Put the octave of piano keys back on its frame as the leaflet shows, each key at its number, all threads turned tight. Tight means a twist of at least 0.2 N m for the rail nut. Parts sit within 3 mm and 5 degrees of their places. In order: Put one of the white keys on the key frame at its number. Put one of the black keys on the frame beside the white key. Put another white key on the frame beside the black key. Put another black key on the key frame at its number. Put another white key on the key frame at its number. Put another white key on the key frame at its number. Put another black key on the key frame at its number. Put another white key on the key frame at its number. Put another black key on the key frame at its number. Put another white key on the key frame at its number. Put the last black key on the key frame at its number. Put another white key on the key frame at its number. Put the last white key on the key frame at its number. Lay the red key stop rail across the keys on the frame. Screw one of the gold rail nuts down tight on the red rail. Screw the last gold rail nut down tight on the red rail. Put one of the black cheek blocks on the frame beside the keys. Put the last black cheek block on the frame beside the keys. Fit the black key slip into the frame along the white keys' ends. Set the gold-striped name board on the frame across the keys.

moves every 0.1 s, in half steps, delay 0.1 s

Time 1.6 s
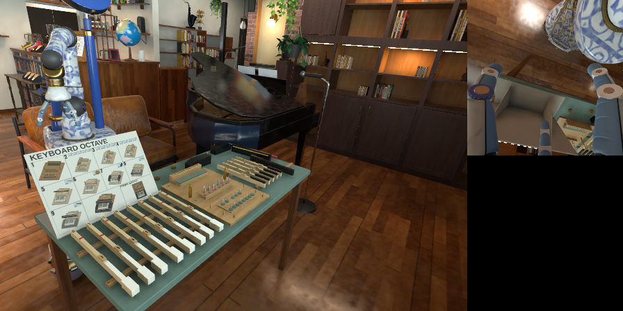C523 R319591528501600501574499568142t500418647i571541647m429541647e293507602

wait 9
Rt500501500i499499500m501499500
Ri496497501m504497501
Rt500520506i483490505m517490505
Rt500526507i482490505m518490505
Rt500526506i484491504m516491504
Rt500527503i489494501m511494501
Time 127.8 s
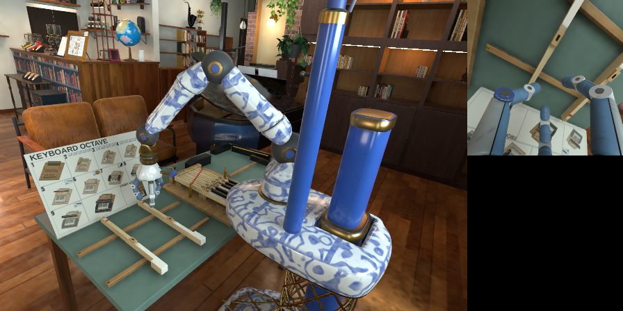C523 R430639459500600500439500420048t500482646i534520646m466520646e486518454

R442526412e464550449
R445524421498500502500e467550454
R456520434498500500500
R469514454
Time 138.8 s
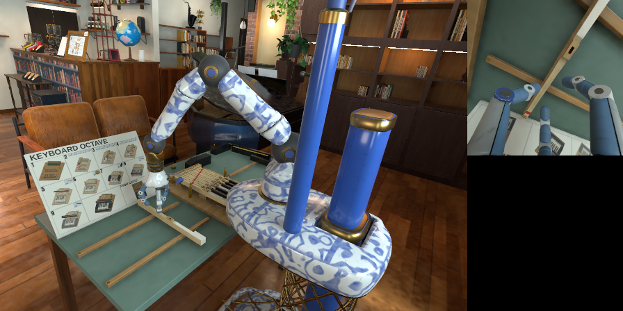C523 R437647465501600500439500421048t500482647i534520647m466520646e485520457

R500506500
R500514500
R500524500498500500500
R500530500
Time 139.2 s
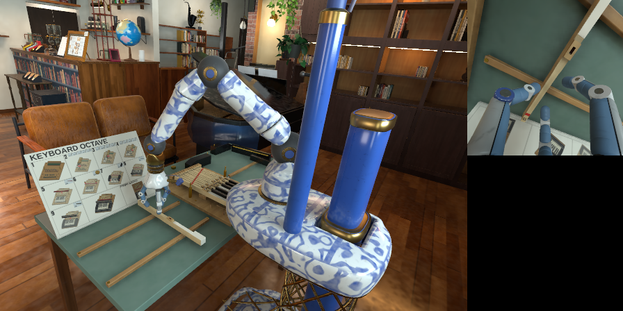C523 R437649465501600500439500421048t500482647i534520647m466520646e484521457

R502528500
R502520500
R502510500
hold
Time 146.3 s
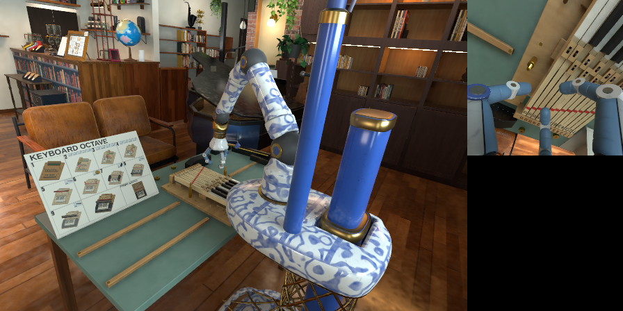C523 R489638544498600501440500420048t500467634i528516633m472516633e517513498

Rt500502499i499499499m502499499
Rt500505498i494497497m506496497
Rt500501500i499499500m501499500
Rt500501499i501501501m498501501 B500499500
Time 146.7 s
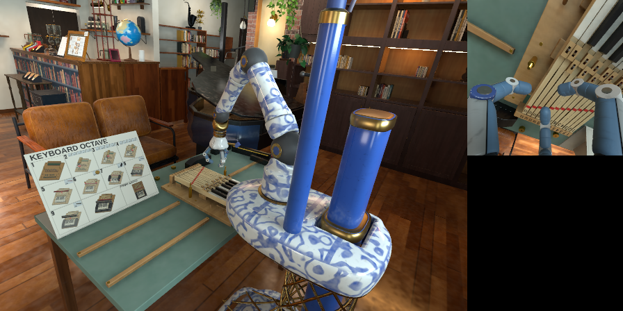C523 R489637544498600501440500420041t500469633i524514631m476514631e517513498

B502494500
Rt500500499 B506483500
B510471501
R501500504500500500500 B514461501
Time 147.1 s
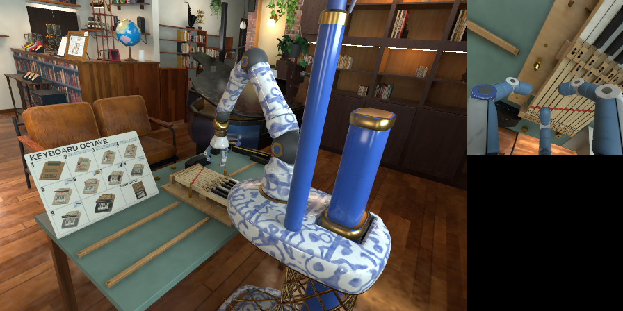C523 R491637548499600501440500420045t500469633i526515633m473515633e518513501

B517452501
B519444501
B520440501
B521438501
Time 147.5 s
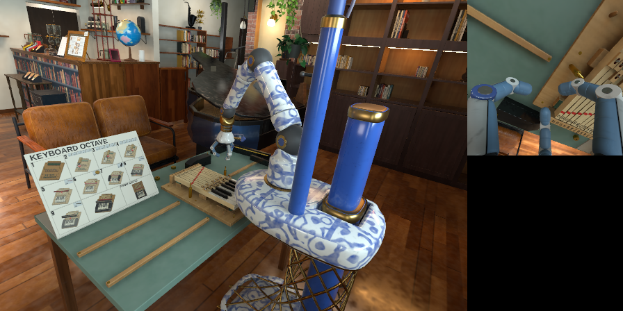C523 R498637569499600501440500420046t500469633i526515633m473515633e525513520

B522439501
B521441501
B518447501
B515455501
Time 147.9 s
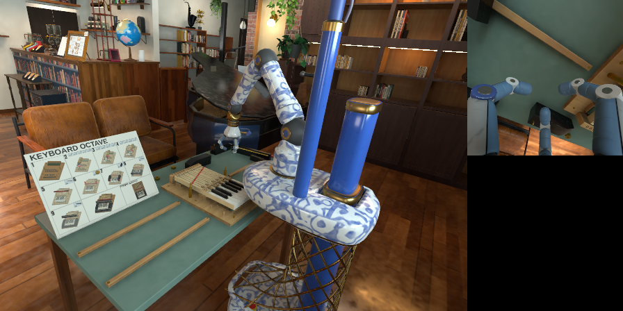C523 R506637594499600501440500420046t500469633i526515633m473515633e534513545

B511467500
B508478500
B504489500
hold
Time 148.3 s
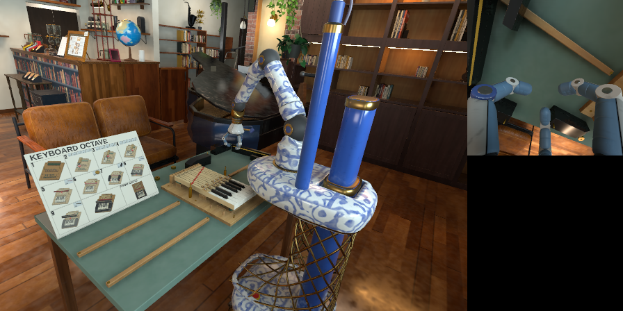C523 R511637607498600501440500420046t500469633i526515633m473515633e539513560

hold
hold
hold
R509500507
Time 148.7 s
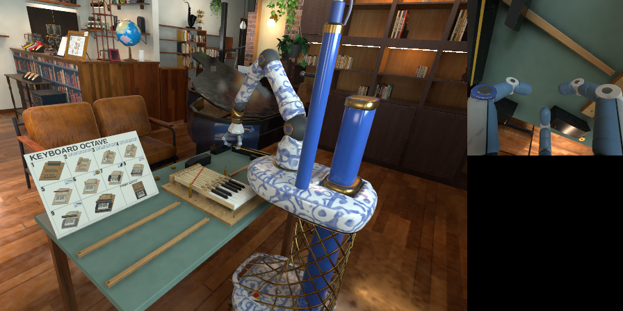C523 R511637607499600501440500420046t500469633i526515633m473515633e539513561

R520500517
R536500533498502498500
R553500547
R568500557498502498500
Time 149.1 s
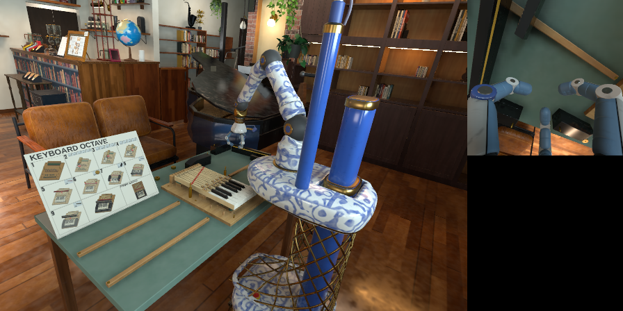C523 R516637612499600501440500420046t500469633i526515633m473515633e541513563

R577498566499502496500
R580498568497502496500
R580502568
R579508566498502498500
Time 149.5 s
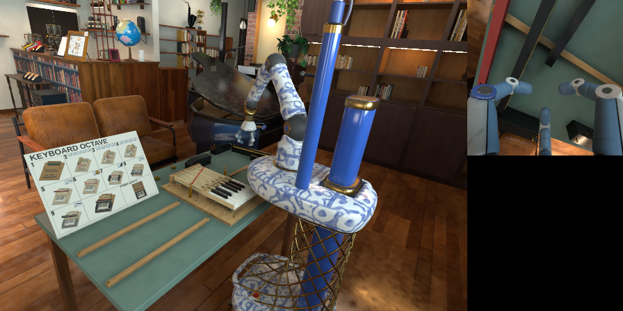C523 R532637625501600498439500421046t500469633i526515633m473515633e548517570

R577518566499502496500
R573536561499502496500
R566550556
R555556547500502498500e513556542
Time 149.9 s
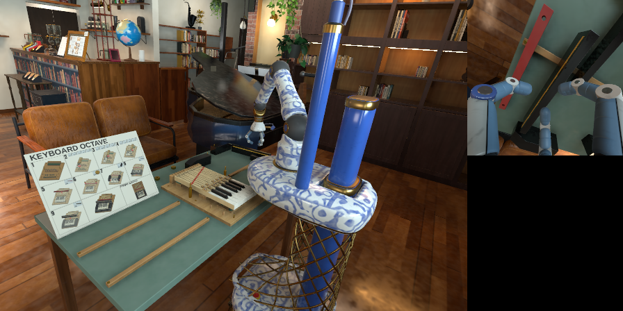C523 R548642638503600496438499422046t500469633i526515633m473515633e555525580

R544554538
R529542526500500498500
R518526514
R507512505
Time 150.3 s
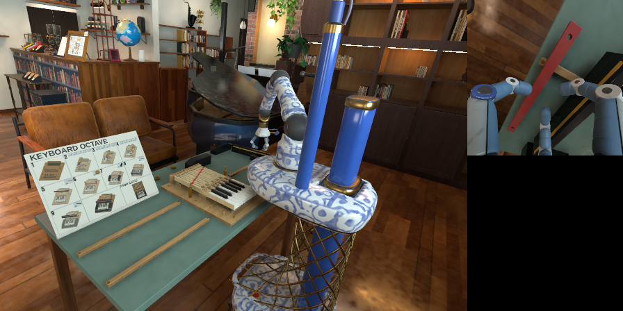C523 R556652646504600495438499422046t500469633i526515633m473515633e559536587

hold
R500500500
hold
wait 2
R496506501
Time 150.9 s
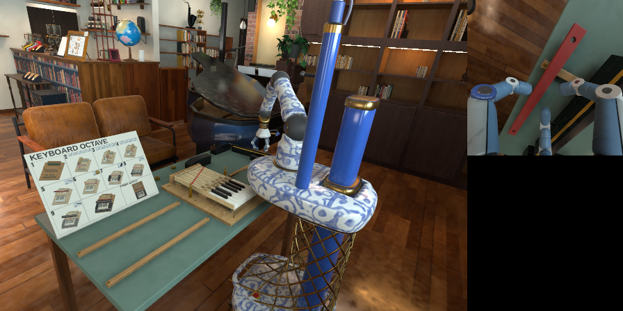C523 R557653646504600496438500422046t500469633i526515633m473515633e559537588

R494514501
R492524503
R494530501
R496528500
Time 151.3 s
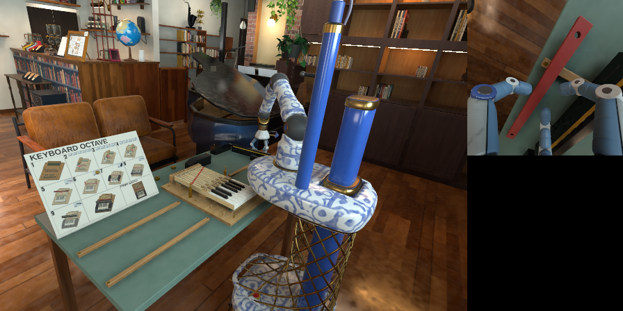C523 R555657647504600496438500422046t500469633i526515633m473515633e558539589

R498520500
R500510500
hold
R502500500
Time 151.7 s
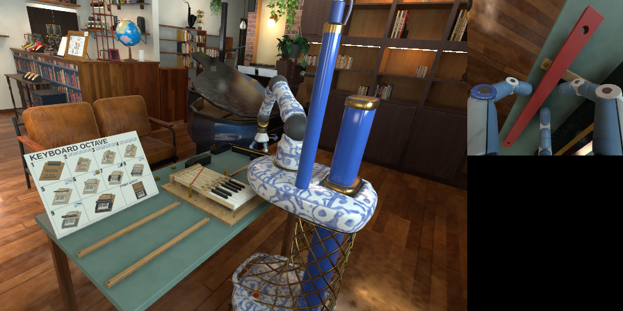C523 R555661646504600496438500422046t500469633i526515633m473515633e558542591

hold
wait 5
Rt500504500i496497500m505497500
hold
Ri496497500
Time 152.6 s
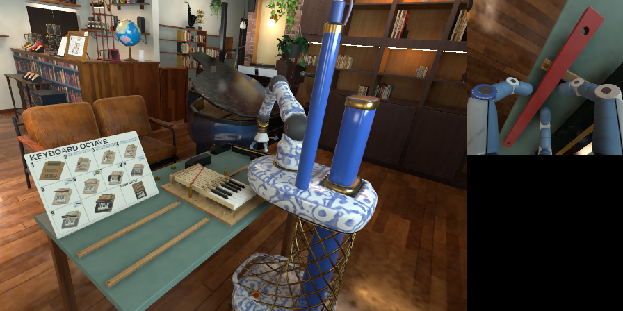C523 R555661646504600496438500422042t500471633i525514633m475514633e558542591

Rt500505500i495497500m505497500
Rt500505500i495498500m505497500
Ri495498500m505497500
Rt500503500i495497500m505497500
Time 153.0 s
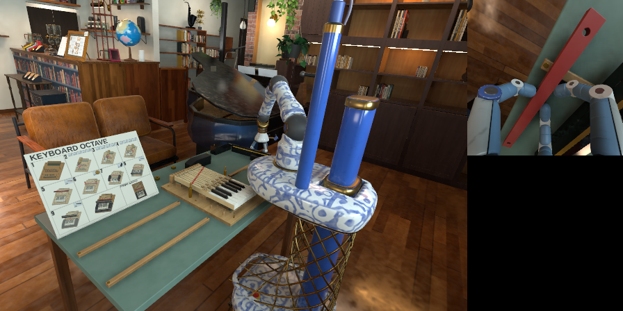C523 R555661646504600496438500422030t500476633i519511633m481511633e558542591

Rt500498500i495497500m501500500
Ri495497500
Ri495497499
Rt500504499i498498498m503498498
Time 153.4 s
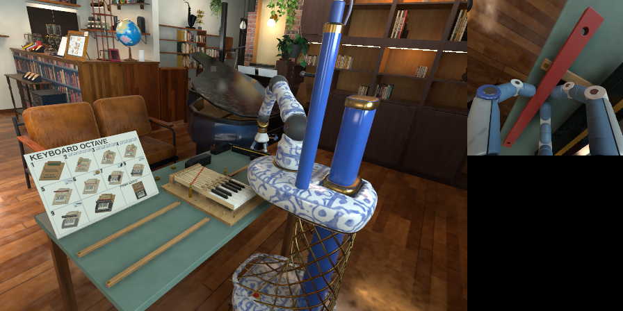C523 R555661646504600496438500422026t500475633i514509633m483511633e558542591

Rt500508496i495496495m508495495
Rt500511494i491494492m513492491
Rt500511494i490493492m511493493
Rt500511495i492492493m508492495
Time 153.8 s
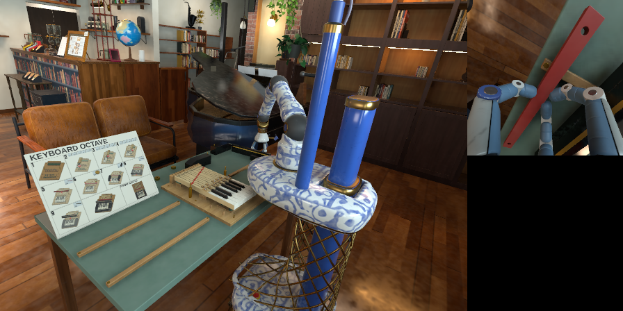C523 R555661646504600496438500422017t500477632i510509630m490509630e558542591

Ri495491496m504492497
Ri497491497m502492498
hold
Ri498490496m501491497
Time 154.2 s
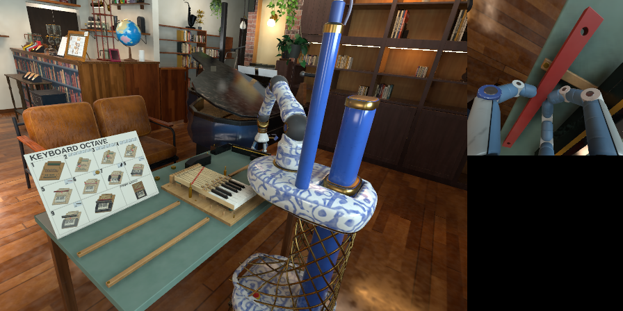C523 R555661646504600496438500422015t500477633i507509630m492509630e558542591

R500492500
R500480500
R499456496500502498500i495493494m505493494
R494432487500506500500
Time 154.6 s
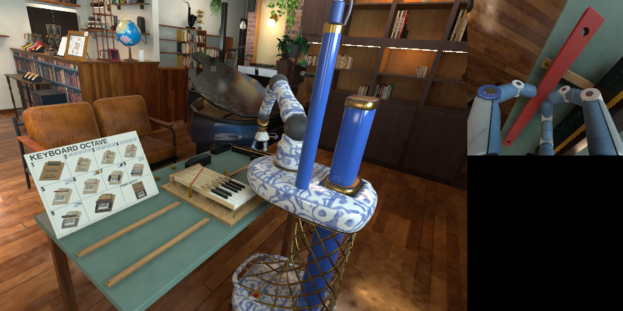C523 R555658646504600496437500422014t500477633i507508630m492508630e558541590

R478422467500512500500
R459434439500522500500
R446450419500528500500
R441460408500532500500
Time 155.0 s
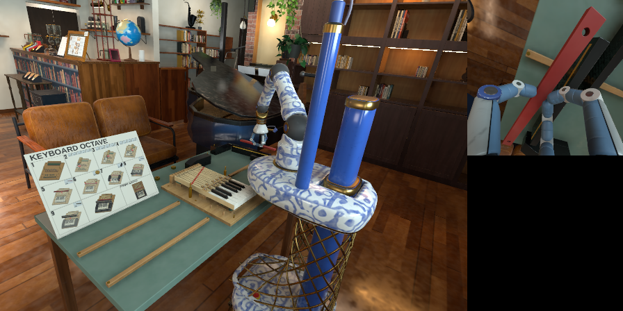C523 R549644637504600497429501430014t500477633i507509630m493509629e556528582

R441466406500534500500
R439474404500534502500
R438482402500534502500e459460437
R436490401500534500500e457468438
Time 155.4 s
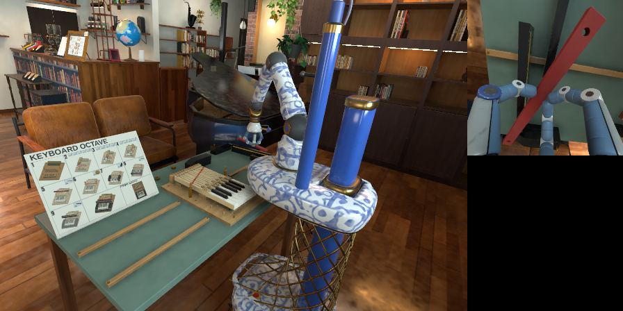C523 R537637618503600497414501449014t500477633i507509630m493509629e549515569

R436496401498536500500e461474443
R438500402498536500500
R438500402500534500500
R436500399500534500500
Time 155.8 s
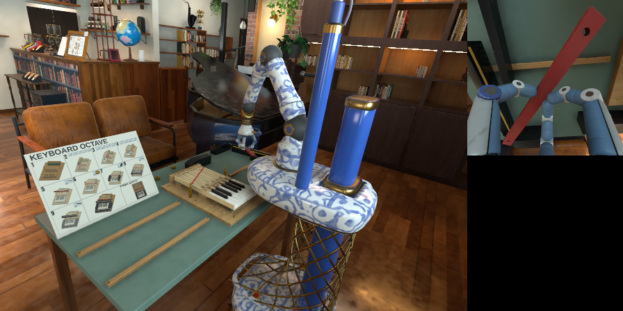C523 R524636597502600497404501473014t500477633i507509630m493509629e540509556

R438500400500534500500
R438500402500534500500
R438500402500534500500
R436500401500534502500
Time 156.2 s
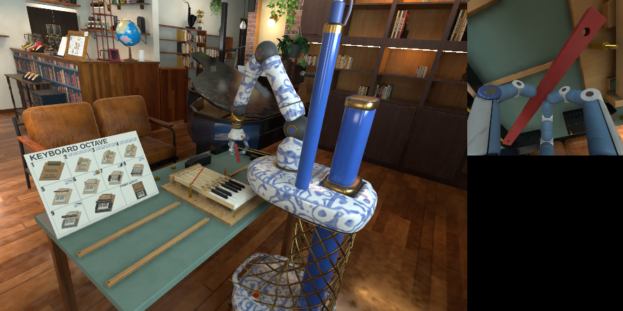C523 R511637576502600498400502498014t500477633i507509630m493509629e533506543

R438500402500534502500
R440498402500536500500
R438498400500536500500
R438500400500534500500
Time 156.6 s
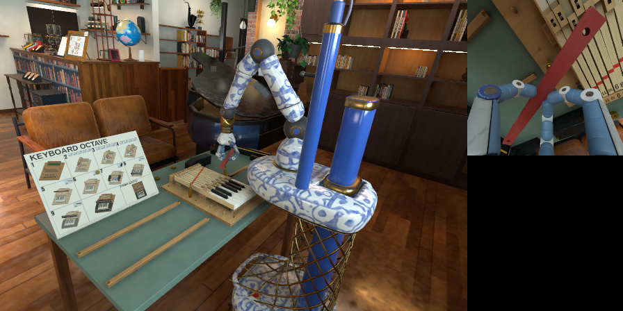C523 R497636556502600498403502524014t500477633i507509630m493509629e527504530

R438500402500534500500
R438500402500534502500e477510427
R441500404502534502500e481512429
R445502411500532500500e482516435
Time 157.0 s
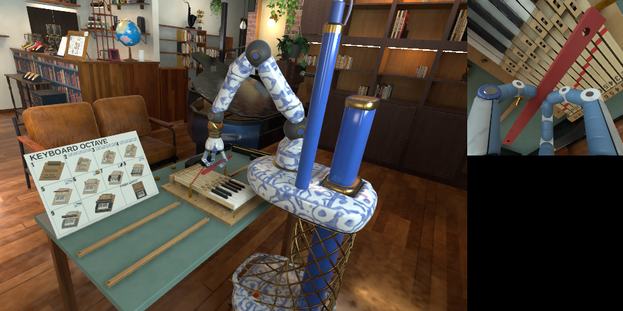C523 R484637535501600499412502547014t500477633i507509630m493509629e522506515

R454502428500524500500e486516452
R470502452500516502500e490510469
R483502474500510502500e494506483
hold
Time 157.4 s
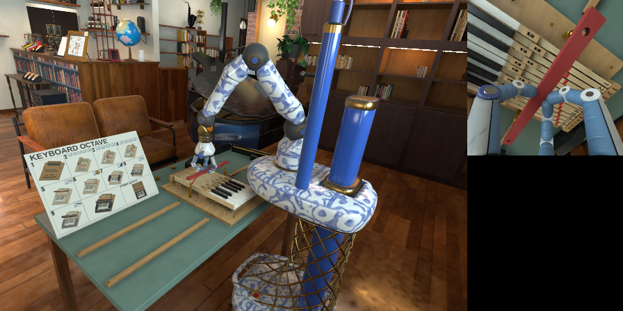C523 R476637522502600499421502561014t500477633i507509630m493509629e519509504

hold
R502498500
hold
R502502500
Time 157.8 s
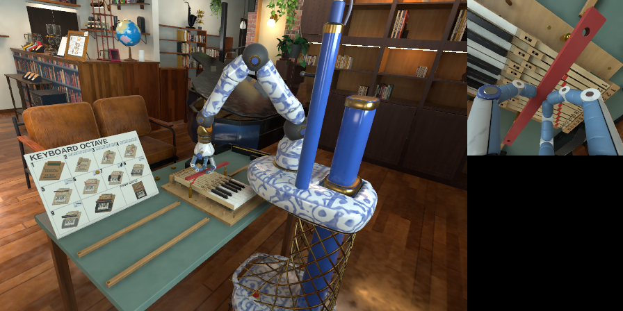C523 R475637521501600499421502562014t500477633i507509630m493509629e518509503

R502506502502498502500
R504512502506498503500
R506516503508498503500
R504518500506498503500
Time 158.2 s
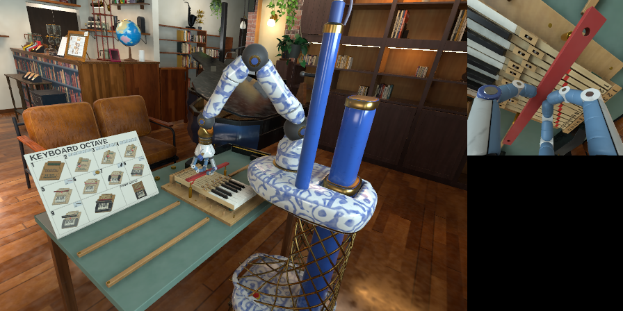C523 R476639522500600501421499561014t500477633i507509630m493509629e518510503

R504520500504500502500
R502522500
R500524500
R500522500
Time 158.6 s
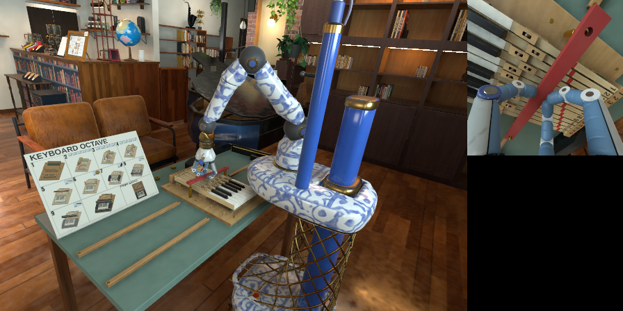C523 R476644522499600504421497561014t500477633i507509630m493509629e516512501

R502518500
R502510500
hold
hold
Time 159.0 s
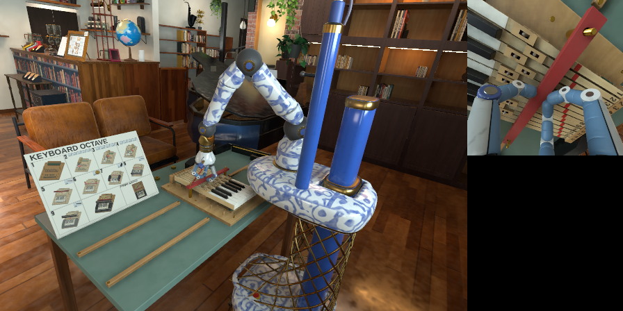C523 R476647522499600504421497561014t500477633i506509630m493509629e513514502

hold
R500500500t500505497i498496497m502496498
Rt500500499i499500500m501500500
Rt500499500i501500500m499500500
Rt500498500i502501500m498501500
Rt500498500i503501500m497501500
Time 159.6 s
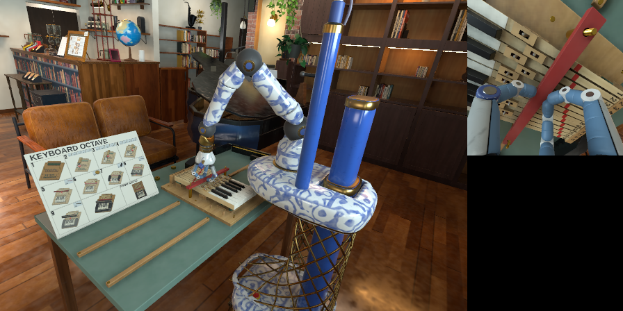C523 R476647522499600504421497561015t500476633i507509630m493509629e513514502

Rt500497500i503502500m497502500
Rt500493500i512505501m489505501
Rt500494501i514505502m486505503
Rt500498500i513503502m488503503
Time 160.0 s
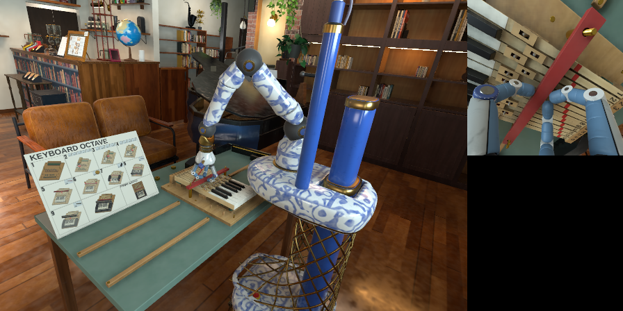C523 R476647522499600504421497561024t500472633i511511630m488512629e513514502

Rm492501502
Ri504500501
Rt500501500
hold
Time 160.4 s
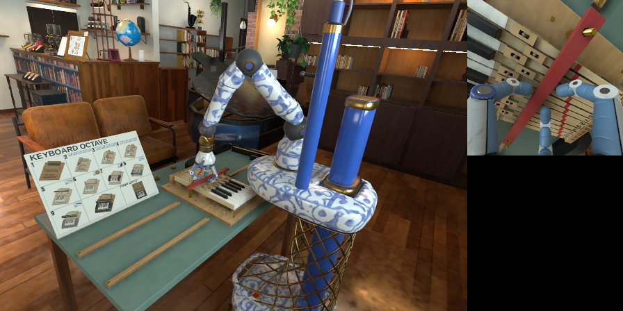C523 R476647522499600504421497561041t500470633i524514632m476514632e513514502

hold
R500488500500498500500
R496474501500494500500
R481464506500470500500
R464462512500442498500
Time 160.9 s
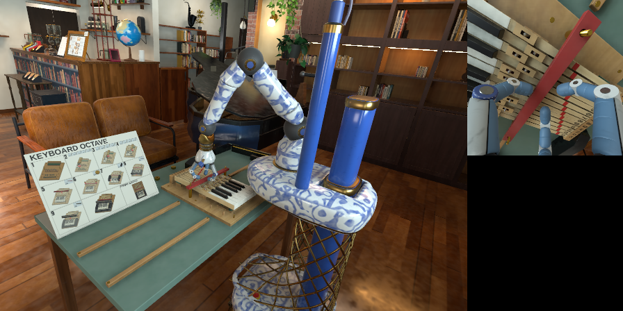C523 R476644522499600504419497559041t500471633i524514632m476514632e515512502

R451472518500420498500
R443486521498410498500
R439496523498404498500
R439498523500402498500
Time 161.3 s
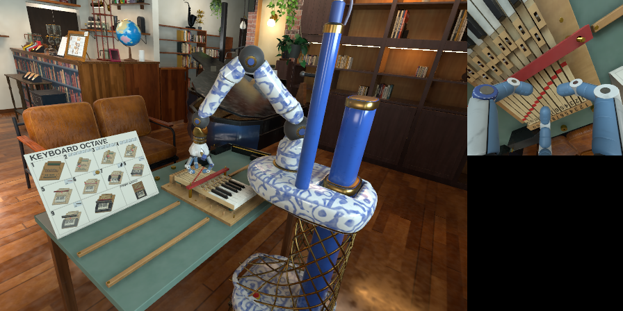C523 R467639525498600502401498510041t500471633i524514632m476514632e515512509

R439496523500402500500e477524541
R439494523500402500500
R439496523500402500500
R439496521500402500500
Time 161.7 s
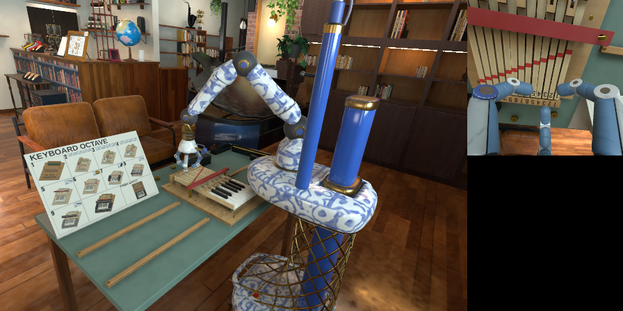C523 R454638530498600500419499442041t500471633i524514632m476514632e509517519

R439496521500402500500
R439496521500404500500
R439496523500402500500
R439496523502402500500
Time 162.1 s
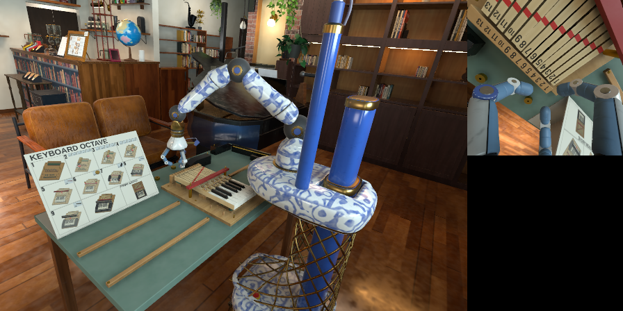C523 R441637534499600499477499403041t500471633i524514632m476514632e504525529

R439500523502402500500
R441508521502402500500
R441530521502404502500
R445554519502412502500
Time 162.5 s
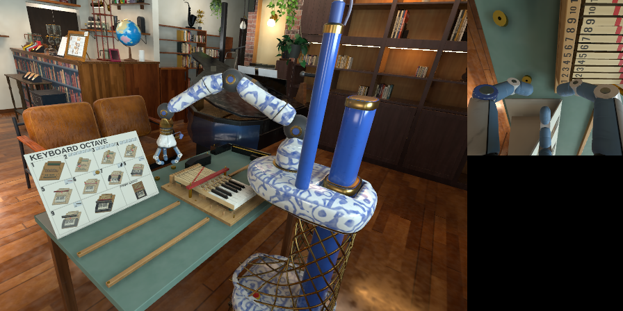C523 R428637539501600499548499412041t500471633i524514632m476514632e499537536

R456572515502428502500
R470578510502448502500
R481562506500468502500
R490540501500482502500
